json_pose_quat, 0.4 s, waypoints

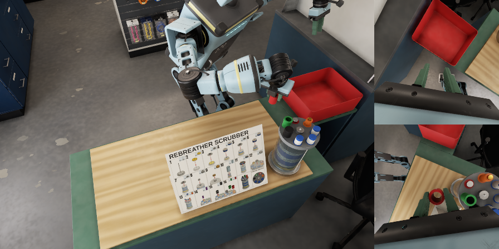R 529 -233 357, -5 34 -94, 99 14 -1, 34. L 456 303 373, 25 -3 -97, -14 -99 0, 36. Base. Camera 781 -981 1084, -45 43 -78, 73 68 -5
{"right": {"position": [0.529, -0.233, 0.357], "rotation": [0.135, -0.647, -0.742, -0.114], "gripper": 0.034}, "left": {"position": [0.456, 0.303, 0.373], "rotation": [0.009, 0.989, -0.068, 0.128], "gripper": 0.036}, "base": [0.000, 0.000, 0.000]}

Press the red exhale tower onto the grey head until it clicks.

{"right": {"position": [0.626, -0.216, 0.385], "rotation": [0.097, -0.812, -0.558, -0.142], "gripper": 0.025}}
